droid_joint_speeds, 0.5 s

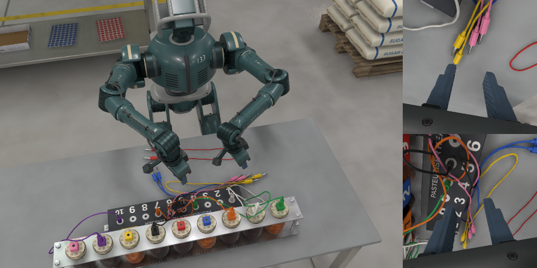R joints 111 16 -107 52 121 -92 97, 581 -111 1020, -6 15 -99, -89 -46 -1, 36. L joints 104 17 -102 73 99 -104 -19, 516 129 952, -8 31 -95, -96 -29 -1, 36. Torso joints 319. Base. Camera 1271 -176 2050, -64 13 -76, 21 98 -1

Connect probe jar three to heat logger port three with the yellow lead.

[-0.05, 0.43, 0.08, 0.81, 0.20, 0.73, 1.05, 0.68, -0.13, 0.04, -0.21, 0.18, -0.28, 0.01, -0.18, 0.67, 0.003, 0.000, 0.000, 0.000]
